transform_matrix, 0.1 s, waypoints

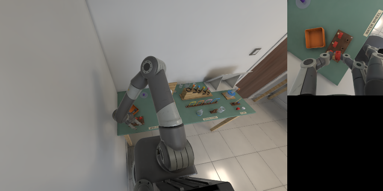R 423 195 135, 32 -25 -91, -86 -47 -17, 3, tips 0 -16 174, 30 94 176, 0 10 175, -30 95 176. Base. Camera 15 146 997, 61 -9 -79, -14 -99 0
matrix: 0.391 -0.863 0.319 0.423 -0.843 -0.475 -0.252 0.195 0.369 -0.170 -0.914 0.135; gripper: 0.003; thumb: 0.000 -0.016 0.174; index: 0.030 0.094 0.176; middle: 0.000 0.010 0.175; ring: -0.030 0.095 0.176
base: 0.000 0.000 0.000

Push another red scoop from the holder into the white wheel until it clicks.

matrix: 0.503 -0.789 0.354 0.432 -0.747 -0.602 -0.282 0.183 0.436 -0.122 -0.892 0.138; gripper: 0.000; thumb: 0.000 0.007 0.163; index: 0.030 0.095 0.176; middle: 0.000 -0.021 0.158
